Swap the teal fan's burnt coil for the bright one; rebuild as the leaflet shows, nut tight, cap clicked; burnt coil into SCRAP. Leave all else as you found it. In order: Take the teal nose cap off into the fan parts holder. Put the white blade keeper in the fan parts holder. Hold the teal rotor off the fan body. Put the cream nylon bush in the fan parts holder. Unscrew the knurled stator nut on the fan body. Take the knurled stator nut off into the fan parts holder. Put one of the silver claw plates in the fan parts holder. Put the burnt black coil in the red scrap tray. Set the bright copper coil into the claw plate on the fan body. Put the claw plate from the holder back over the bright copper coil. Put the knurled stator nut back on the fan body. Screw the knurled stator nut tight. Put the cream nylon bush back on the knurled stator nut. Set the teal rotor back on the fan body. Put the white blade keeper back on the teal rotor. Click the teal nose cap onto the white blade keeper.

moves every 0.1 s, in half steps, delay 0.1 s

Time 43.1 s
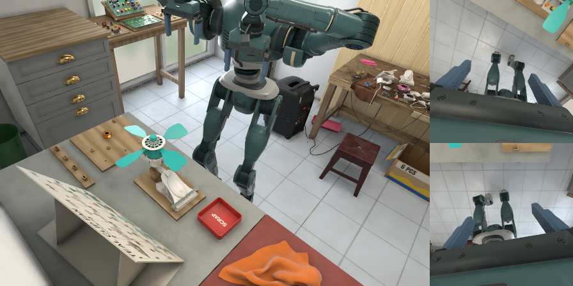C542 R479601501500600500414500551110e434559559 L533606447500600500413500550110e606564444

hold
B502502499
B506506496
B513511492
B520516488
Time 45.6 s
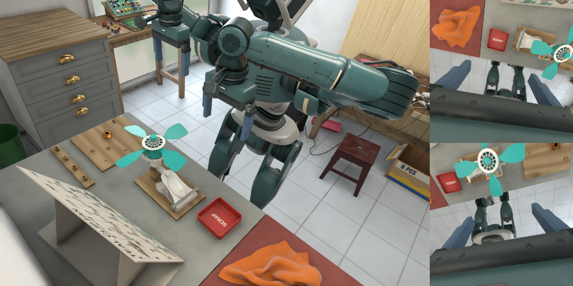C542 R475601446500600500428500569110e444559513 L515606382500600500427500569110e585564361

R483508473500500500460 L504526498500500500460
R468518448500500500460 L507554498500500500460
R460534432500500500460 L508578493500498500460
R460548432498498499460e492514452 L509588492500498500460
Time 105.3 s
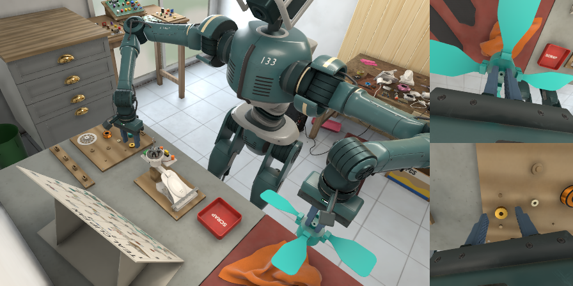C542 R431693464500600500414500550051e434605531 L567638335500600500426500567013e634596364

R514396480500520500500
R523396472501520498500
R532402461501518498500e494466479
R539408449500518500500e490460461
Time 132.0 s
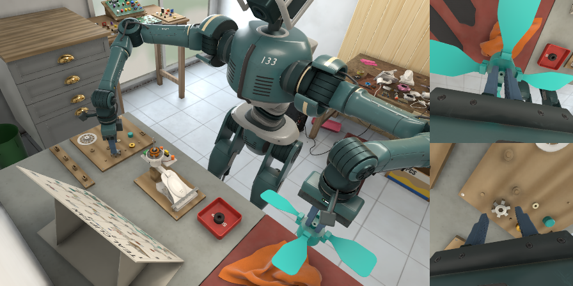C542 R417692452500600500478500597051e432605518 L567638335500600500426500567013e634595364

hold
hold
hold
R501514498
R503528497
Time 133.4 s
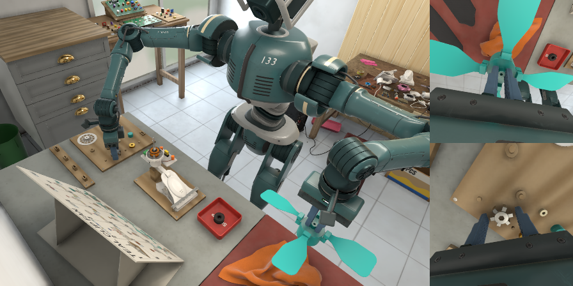C542 R417700452500600500477500597045e431608515 L567638335500600500426500567013e634595364

R500500500500500500460
hold
hold
R500494500
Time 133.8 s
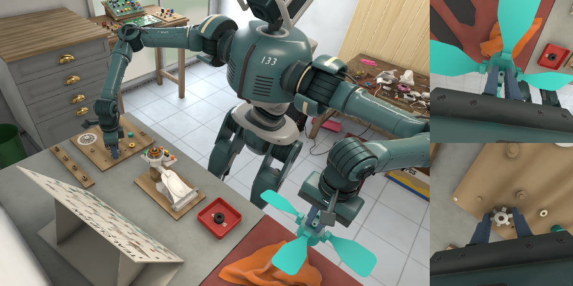C542 R417700452500600500477500597039e431608515 L567638335500600500426500567013e634595364

R500482500
R500460500500498500500
R504432498500494500500
R512412492500490500500
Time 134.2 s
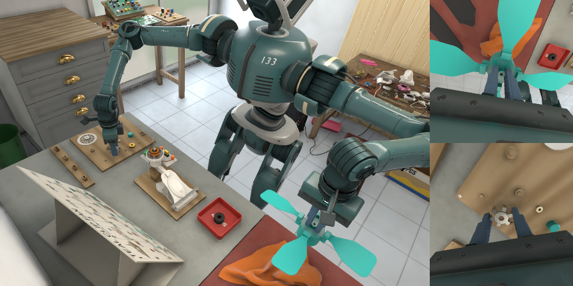C542 R418692452500600500475500597039e432605518 L567638335500600500426500567013e634595364

R520406488500490500500
R531406481501490498500
R537410476501490498500e501460493
R546414468500490500500e500462484
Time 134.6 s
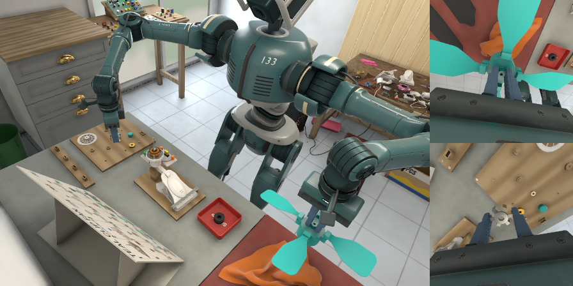C542 R424671448500600500467500595039e432597520 L567638335500600500426500567013e634595364

R555422464500490500500
R563430461501490498500
R568436457501488498500
R572444453500488500500
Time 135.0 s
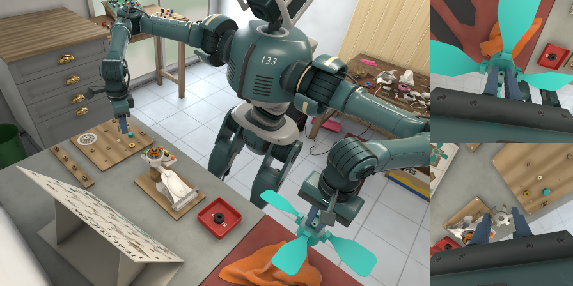C542 R435657440500600500461500592039e432593515 L567638335500600500426500567013e634595364

R576452451500490500500
R579460451501490498500e506470438
R580470449501490498500e510472431
R571488454500490500500e510484436
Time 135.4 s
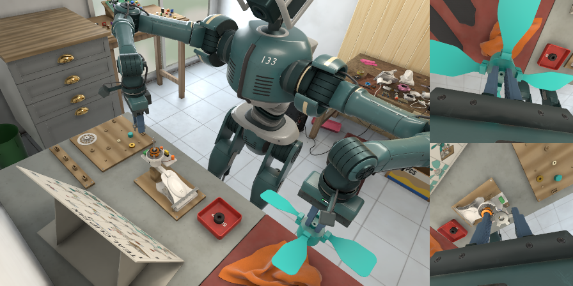C542 R453646428500600500453500588039e433585499 L567638335500600500426500567013e634595364

R553506466498488499500e509496451
R531514481498492499500
R512508492
hold
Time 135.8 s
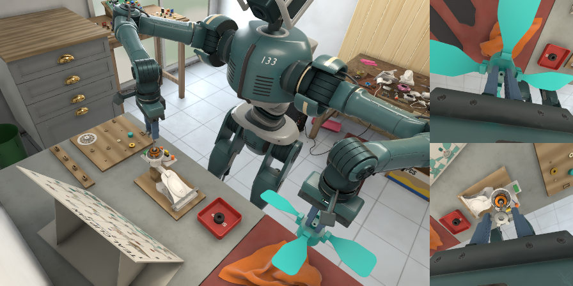C542 R461648423500600500448500585039e434585492 L567638335500600500426500567013e634595364

hold
R499508502500498500500
R499520502
R500538500
R500552500
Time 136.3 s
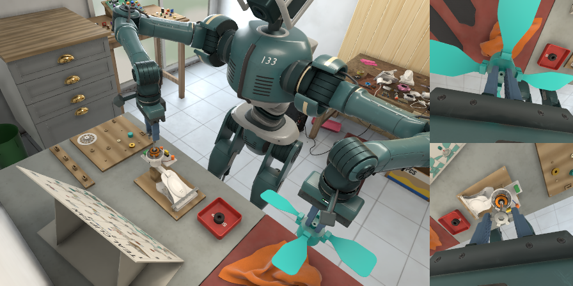C542 R461651423500600500447500585039e434587492 L567638335500600500426500567013e634595364

R500560500
R500560500
R500554500
R500544500
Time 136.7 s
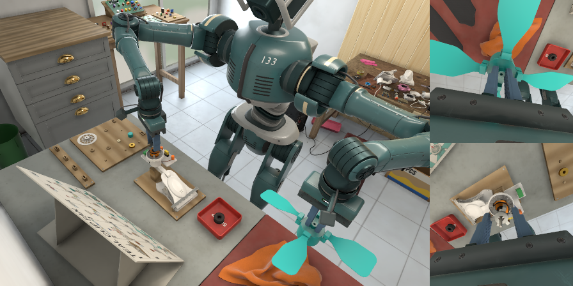C542 R461662423500600500447500585039e433592491 L567638335500600500426500567013e634595364

R500526500
hold
hold
hold
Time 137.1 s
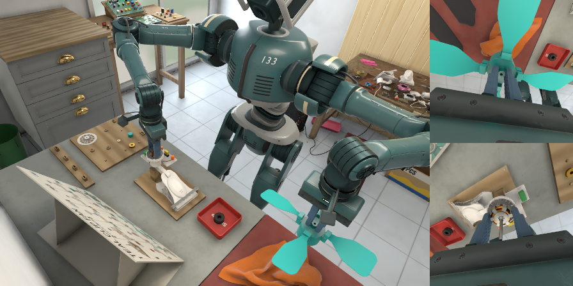C542 R461667423500600499447501585039e433594490 L567638335500600500426500567013e634595364

hold
R499506502
hold
R498504499502494501500
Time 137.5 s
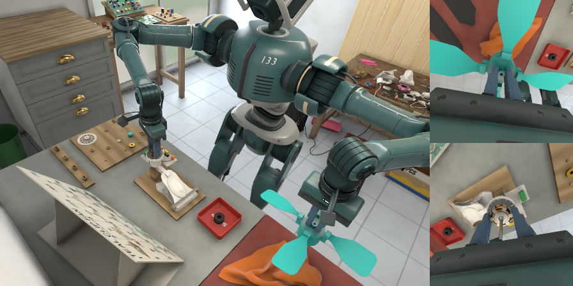C542 R461667423500600499447501585039e433595490 L567638335500600500426500567013e634595364

R500504500502490501500
R500504500500496500500
R502504501501504498500
R500504503501512498500
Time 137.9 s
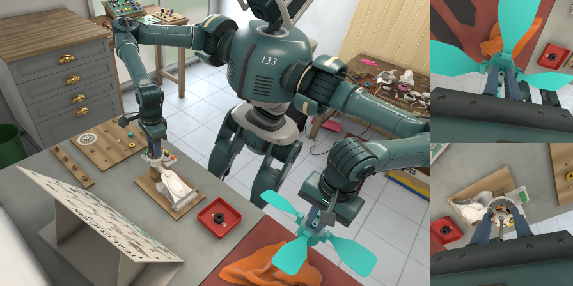C542 R461667423500600499444500583039e433595490 L567638335500600500426500567013e634595364

R500504503502518501500
R499504502502512501500
R497504503502500501500
R497504503500488500500
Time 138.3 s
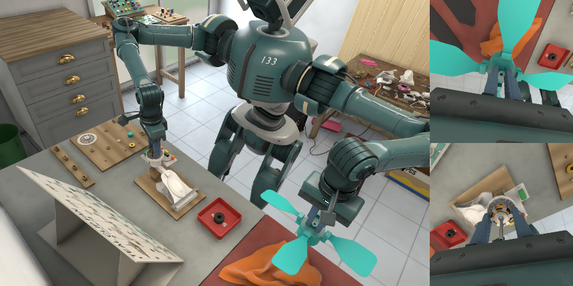C542 R461667423500600499452500588039e433595490 L567638335500600500426500567013e634595364

R497504503500480500500e501496498
R497504503503484500500
hold
hold
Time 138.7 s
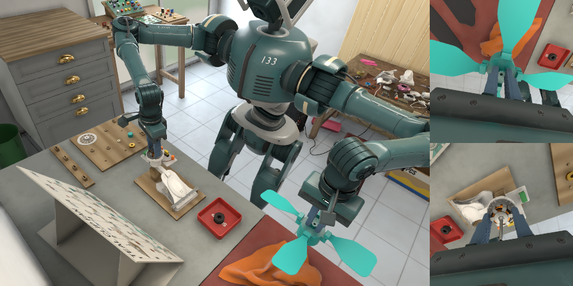C542 R461667423500600499443501582039e433594490 L567638335500600500426500567013e634595364

R497504503502496501500
R497504500
R497504500502508501500
R498504499502524501500
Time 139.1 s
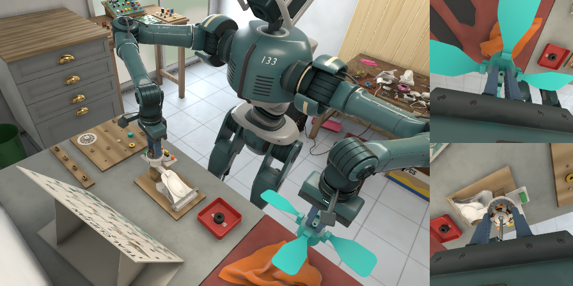C542 R461667423500600499442501582039e433594490 L567638335500600500426500567013e634595364

R500504500503528500500
R500504500500520500500
R500502500500498500500
R500500500500478500500
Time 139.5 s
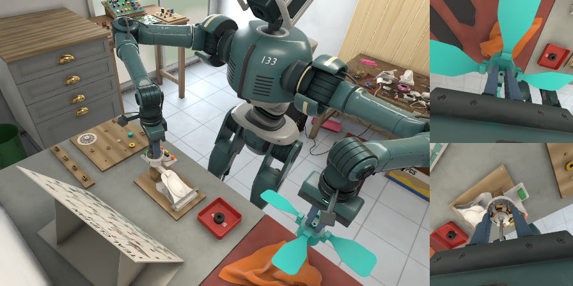C542 R461668423500600500456500590039e433594490 L567638335500600500426500567013e634595364

R502500501500470500500
R500498503500474500500
R500498503500492500500
R497500503500510500500
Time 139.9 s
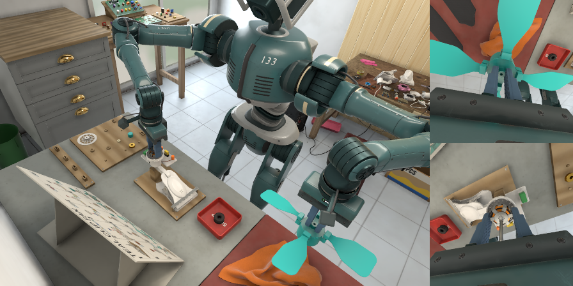C542 R461668423500600500440500580039e433595490 L567638335500600500426500567013e634595364

R497500503500512500500
hold
hold
R499502502
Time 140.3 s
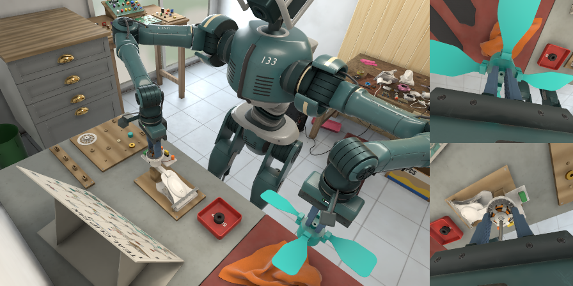C542 R461668423500600500444500583039e433595490 L567638335500600500426500567013e634595364

R500504500
hold
hold
R500502500500500500512
hold
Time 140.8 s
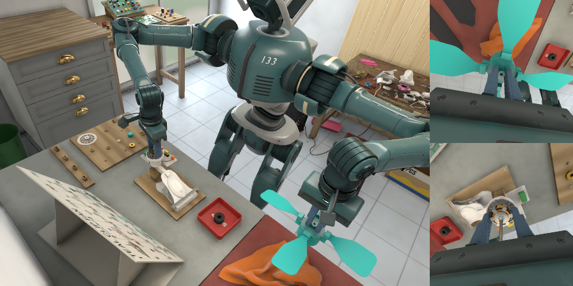C542 R461668423500600500445500583039e433595490 L567638335500600500426500567013e634595364

hold
R500500500
R500494500
R500464500
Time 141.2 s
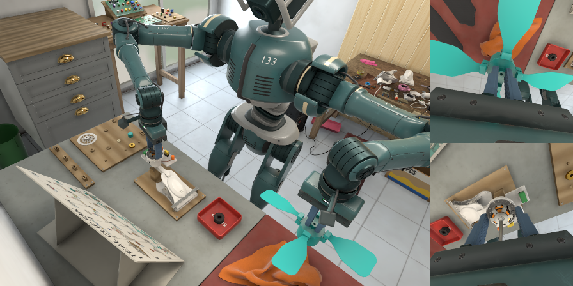C542 R461668423500600500445500583051e433595490 L567638335500600500426500567013e634595364

R500430500e502462510
R500410500e505452509
R497412503
R486438517500494500500
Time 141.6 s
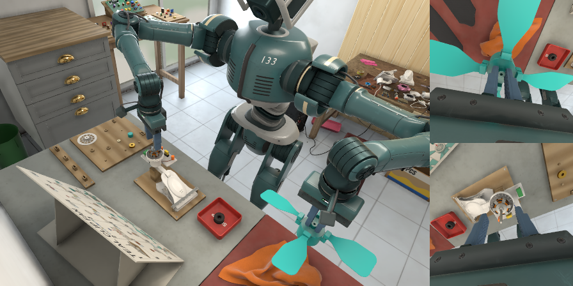C542 R461655423500600499444500583051e434588492 L567638335500600500426500567013e634595364

R471468536500486500500
R456498557503484500500
R446518572500484500500
R443532577500484500500
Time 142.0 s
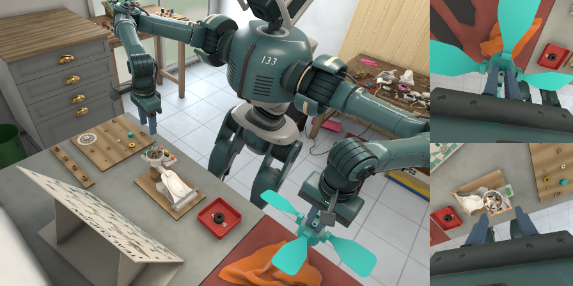C542 R454648432500600500437500578051e432588506 L567638335500600500426500567013e634595364

R444540576500484500500
R446550570502484501500e505524573
R450558565502484501500e508524566
R454564560500484500500e510528557
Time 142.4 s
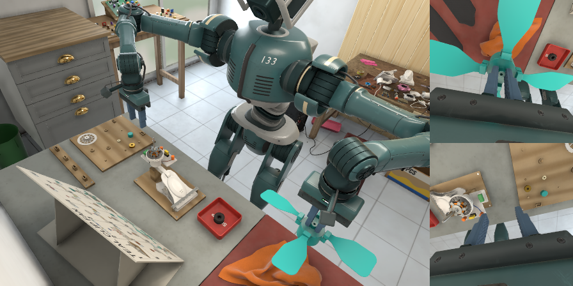C542 R442657448500600500428500569051e433594523 L567638335500600500426500567013e634595364

R457572556500486500500
R462580549500486500500
R469586542500484500500
R476590532499484502500
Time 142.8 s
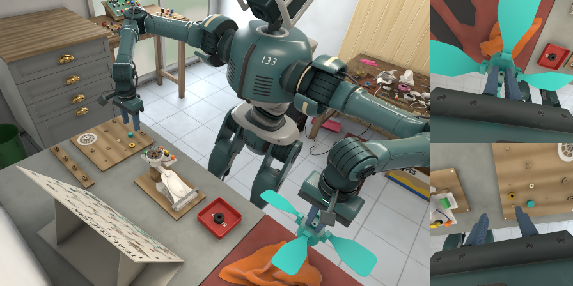C542 R434671459501600500421500562051e435599531 L567638335500600500426500567013e634595364

R482590522499486502500
R491576511500486500500
R496556505502486501500e494508482
R499528502500490503500
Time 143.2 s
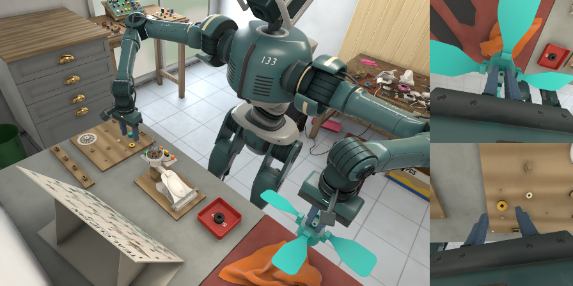C542 R431691464501600500414500551051e434605531 L567638335500600500426500567013e634595364

R500508500499496502500
hold
hold
R500512500
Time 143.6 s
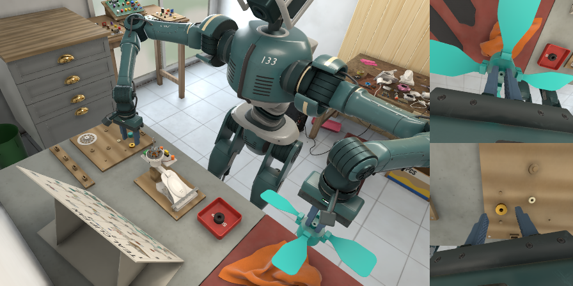C542 R431694464500600500412500548051e434605531 L567638335500600500426500567013e634595364

R500524500
R500532500
R501530498
R500518500
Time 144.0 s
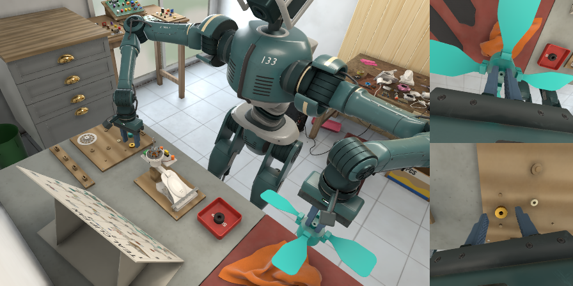C542 R430698464500600500412500548051e434606529 L567638335500600500426500567013e634595364

R500506500
hold
hold
R500500500500500500460
R500500500500500500460
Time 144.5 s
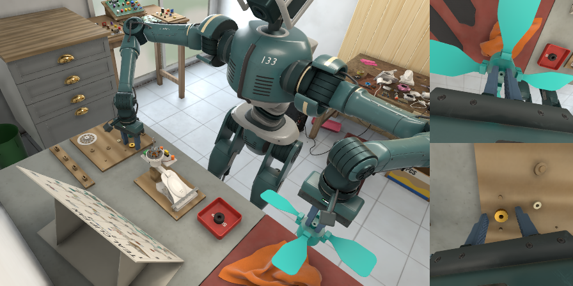C542 R430701464500600500412500548051e434607528 L567638335500600500426500567013e634595364

R500500500500500500460
R500500500500500500461
hold
hold
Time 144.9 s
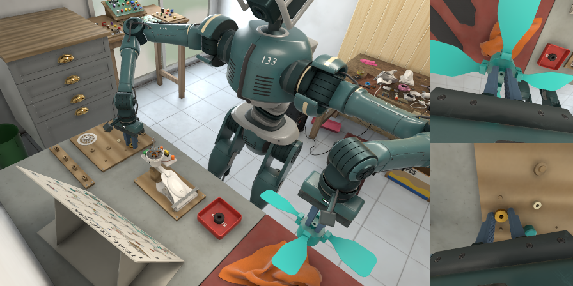C542 R430701464500600500412500548024e434607528 L567638335500600500426500567013e634595364

hold
hold
R500494500
R500482500
R501460498500496500500
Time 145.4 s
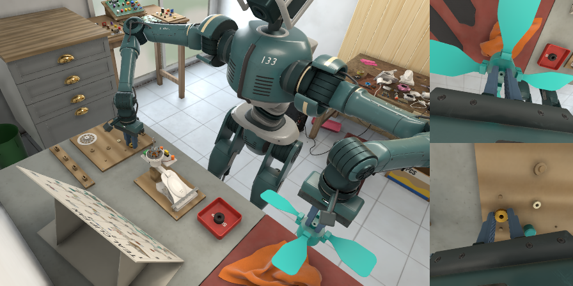C542 R430699464500600500412500548023e434607529 L567638335500600500426500567013e634595364

R504434495500490500500
R508414491500484500500
R514406483500482500500
R520406472501482498500
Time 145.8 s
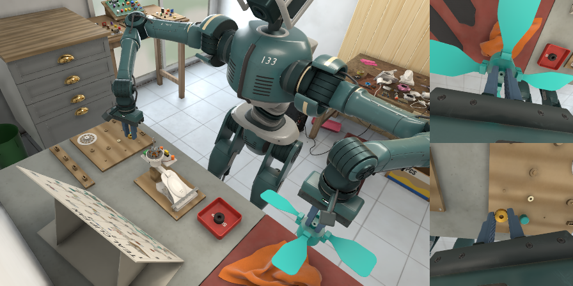C542 R432684463499600500409500540023e435603532 L567638335500600500426500567013e634595364

R526410465501482498500e495468475
R534416455500482500500
R539422449500482500500
R543430444501482498500
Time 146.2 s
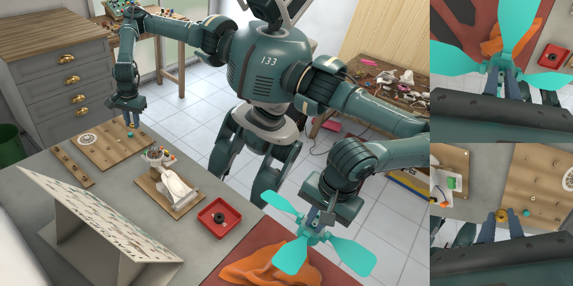C542 R439663453500600500403500526023e433595526 L567638335500600500426500567013e634595364

R548436438501482498500
R551444434500482500500
R552450429500482500500e499466419
R554460428500482500500e503468417
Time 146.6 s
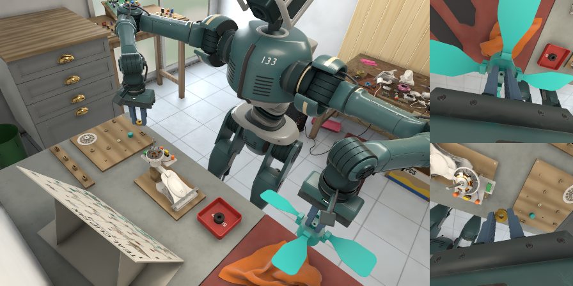C542 R448652440500600500401500514023e432591515 L567638335500600500426500567013e634595364

R556470424500484500500e507476415
R551488434500484500500e509488422
R538506451498482499500e509498441
R521512471498486499500
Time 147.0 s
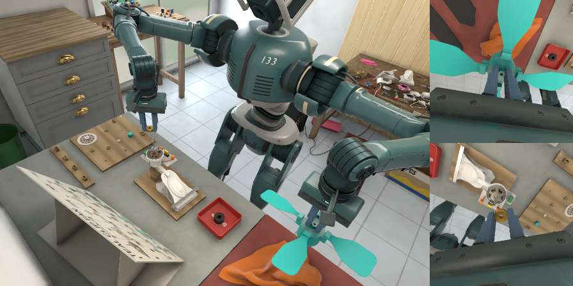C542 R460647424500600501400500500023e434585494 L567638335500600500426500567013e634595364

R509508489
R501502498499498502500
hold
hold
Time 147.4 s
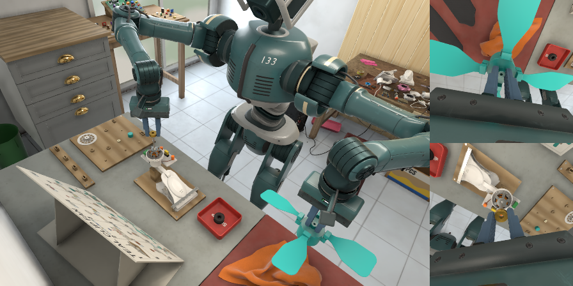C542 R461648423500600500400500497023e434586492 L567638335500600500426500567013e634595364

R499508502
R499518502
R500540503
R500558500
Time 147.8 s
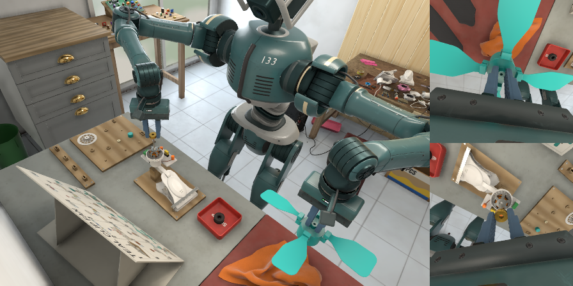C542 R461653423499600500400499497023e434588492 L567638335500600500426500567013e634595364

R500560500
R500550500498500499500
R502530501
R500510500
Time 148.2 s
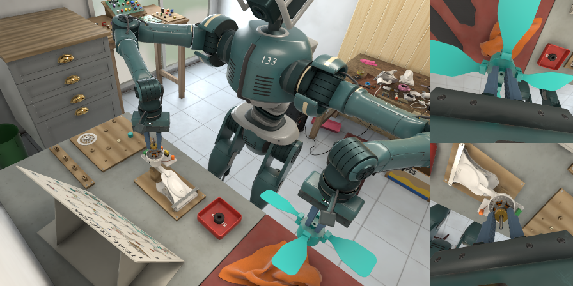C542 R461663423500600500400500496023e433592491 L567638335500600500426500567013e634595364

hold
hold
R500504500500546500500
R500504500501592498500e501492498
R500504500501610498500
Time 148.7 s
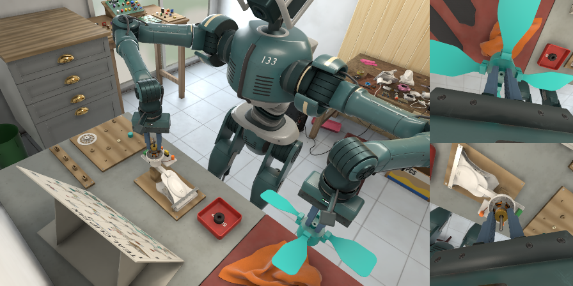C542 R461663423500600499400500509023e433593491 L567638335500600500426500567013e634595364

R500504500501612498500
R500504500501614498500
R500504500501612498500
R500504500501612498500e501494498
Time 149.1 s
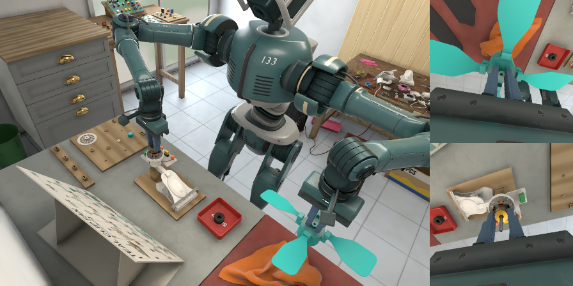C542 R461663423500600500448500585023e433592490 L567638335500600500426500567013e634595364

R500504500501614498500
R500504500501614498500
R500504500501612498500
R500504500501614498500e501494498
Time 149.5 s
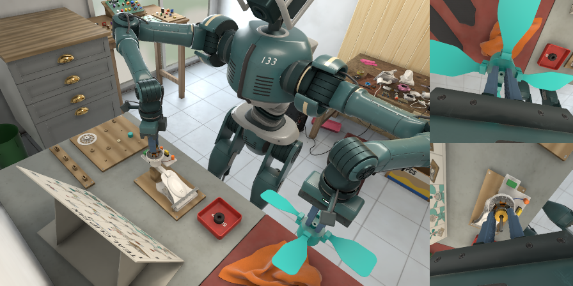C542 R461663423500600500518500598023e434591490 L567638335500600500426500567013e634595364

R500504500501614498500
R500504500501612498500
R500504500501612498500
R500504500501612498500e501492498
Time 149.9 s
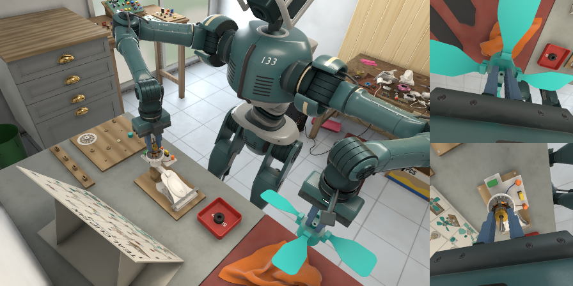C542 R461663423500600500585500553023e434590490 L567638335500600500426500567013e634595364

R500504500501612498500
R500504500501612498500
R500504500501614498500
R500504500501614498500e503492497
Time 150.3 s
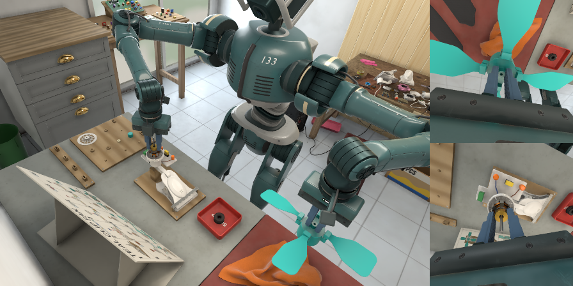C542 R461663423500600500596500473023e434588490 L567638335500600500426500567013e634595364

R500504500501612498500
R500504500501612498500
R500504500501614498500
R500504500501614498500e503490497
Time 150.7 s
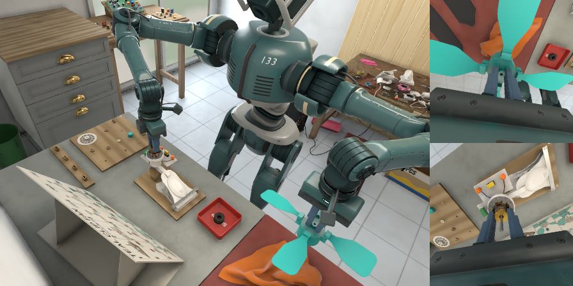C542 R461663423499600500545500410023e435587489 L567638335500600500426500567013e634595364

R500504500501612498500
R500504500500612500500
R500504500500606500500
R500504500501568498500
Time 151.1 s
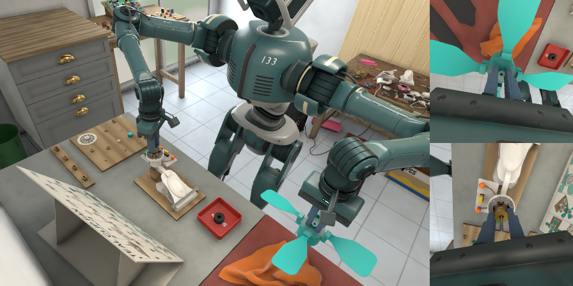C542 R461663423499600500464500407023e435585489 L567638335500600500426500567013e634595364

hold
hold
hold
R500504500500502500510
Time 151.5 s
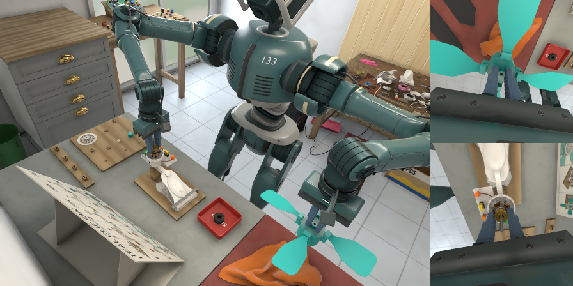C542 R461663423500600500438500422023e435585489 L567638335500600500426500567013e634595364

R500504500500502500508
R500502500
hold
R500498500500474500500
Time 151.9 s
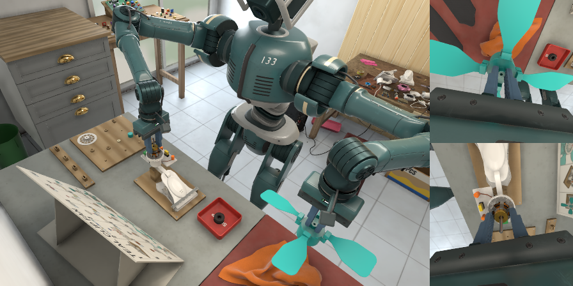C542 R461664423500600500437500422031e435585489 L567638335500600500426500567013e634595364

R500498500500430500500e500500500
R500500500500400500500
R500500500498390499500
R500500500498388499500
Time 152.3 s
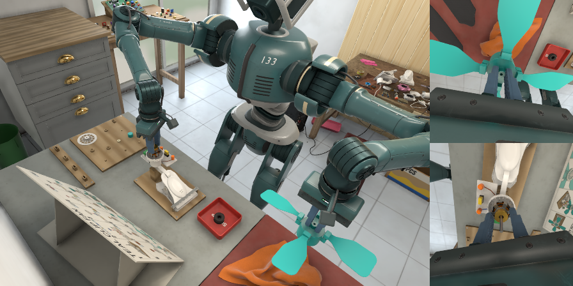C542 R461664423500600500487500401031e435586489 L567638335500600500426500567013e634595364

R500498500499390502500e499502502
R500498500499388502500
R500500500499388502500
R499500502500390500500
